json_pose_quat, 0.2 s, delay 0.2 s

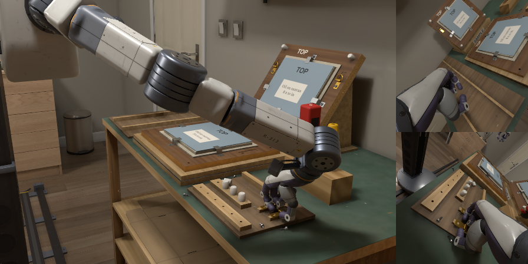R 461 -524 15, 0 0 -100, -1 100 0, 12, tips 17 28 106, 18 66 108, 7 44 75, -9 40 66, -21 39 59. L 451 321 203, 0 0 -100, -90 43 0, 5, tips 18 -33 106, 18 -61 108, 6 -43 74, -10 -40 66, -22 -39 60. Base. Camera -100 -1201 493, 44 85 -30, 89 -46 0
{"right": {"position": [0.461, -0.524, 0.015], "rotation": [0.001, -0.006, 1.000, -0.002], "gripper": 0.012, "thumb": [0.017, 0.028, 0.106], "index": [0.018, 0.066, 0.108], "middle": [0.007, 0.044, 0.075], "ring": [-0.009, 0.040, 0.066], "little": [-0.021, 0.039, 0.059]}, "left": {"position": [0.451, 0.321, 0.203], "rotation": [0.002, 0.532, -0.847, 0.000], "gripper": 0.005, "thumb": [0.018, -0.033, 0.106], "index": [0.018, -0.061, 0.108], "middle": [0.006, -0.043, 0.074], "ring": [-0.010, -0.040, 0.066], "little": [-0.022, -0.039, 0.060]}, "base": [0.000, 0.000, 0.000]}

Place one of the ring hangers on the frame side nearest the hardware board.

{"right": {"position": [0.461, -0.525, 0.015], "gripper": 0.003, "thumb": [0.017, 0.033, 0.106], "index": [0.018, 0.057, 0.108], "ring": [-0.010, 0.040, 0.067]}, "left": {"thumb": [0.018, -0.032, 0.106], "index": [0.018, -0.061, 0.107], "middle": [0.006, -0.044, 0.074], "little": [-0.021, -0.040, 0.060]}}
